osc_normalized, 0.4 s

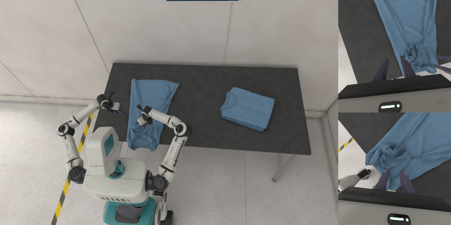R 505 -51 921, 11 21 -97, 68 -73 -8, 38. L 574 150 963, 20 -16 -97, -11 -98 14, 43. Base. Camera -326 -461 2553, 50 14 -86, 11 -99 -9

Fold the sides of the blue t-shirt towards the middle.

[0.089, -0.324, 0.142, 0.032, 0.009, -0.275, 0.33, -0.023, -0.100, -0.103, 0.060, 0.040, -0.178, 0.33, 0.000, 0.000, 0.000]
